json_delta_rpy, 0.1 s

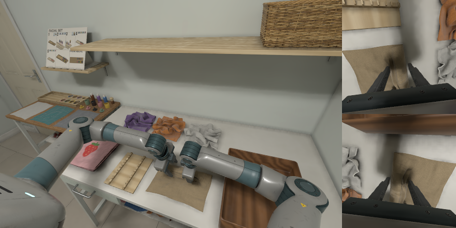R 600 -60 838, 33 8 -94, -94 1 -33, 67. L 602 43 838, 34 -9 -94, 94 -1 34, 66. Base. Camera 101 -190 1533, 77 33 -54, 36 -93 -7

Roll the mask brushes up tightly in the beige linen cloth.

{"right": {"position": {"x": 0.0, "y": 0.0, "z": -1.4}, "rotation": {"roll": 0.2, "pitch": 2.0, "yaw": 0.0}}, "left": {"position": {"x": 0.5, "y": 0.2, "z": -1.3}, "rotation": {"roll": 0.1, "pitch": 2.1, "yaw": 0.0}}}
